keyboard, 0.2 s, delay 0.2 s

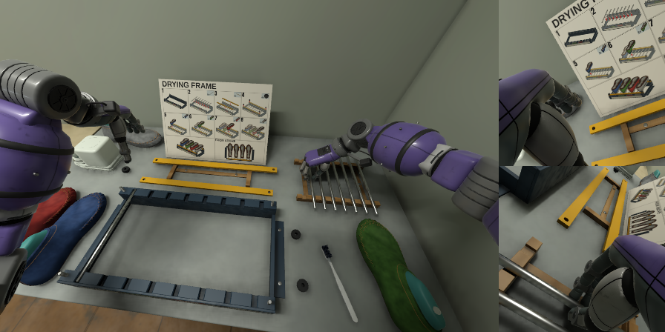R 226 524 410, 0 100 0, -99 0 11, 6, tips 15 36 124, 24 57 125, 7 57 125, -10 40 65. L -310 322 367, 0 100 0, 13 0 -99, 96, tips 15 12 123, 21 -106 124, 4 -106 125, -12 -107 122. Base. Head -7 49. Camera 551, 0 75 66, 100 0 0

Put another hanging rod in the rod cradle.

R> a1 r9 x6 thumb -1 -1 1 index 0 -1 0 ring 0 0 -1
